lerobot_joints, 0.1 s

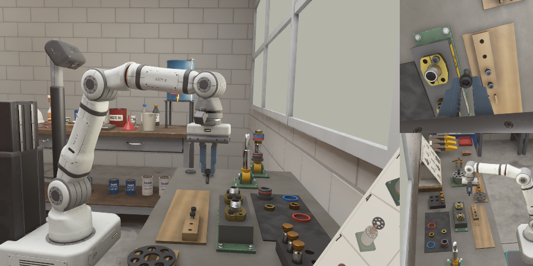R joints 16 17 78 0 84 76, 568 -148 197, 1 0 -100, -100 3 -1, 15. Torso joints 277. Base. Camera 679 -957 397, -16 98 -13, 99 17 2
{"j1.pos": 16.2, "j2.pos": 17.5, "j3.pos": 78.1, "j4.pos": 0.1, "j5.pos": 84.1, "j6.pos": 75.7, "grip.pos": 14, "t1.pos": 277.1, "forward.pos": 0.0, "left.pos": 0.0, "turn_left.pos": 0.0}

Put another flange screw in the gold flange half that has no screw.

{"j1.pos": 12.3, "j2.pos": 23.7, "j3.pos": 67.8, "j4.pos": 0.0, "j5.pos": 88.4, "j6.pos": 64.7, "grip.pos": 9, "t1.pos": 277.1, "forward.pos": -0.1, "left.pos": 0.0, "turn_left.pos": 0.0}
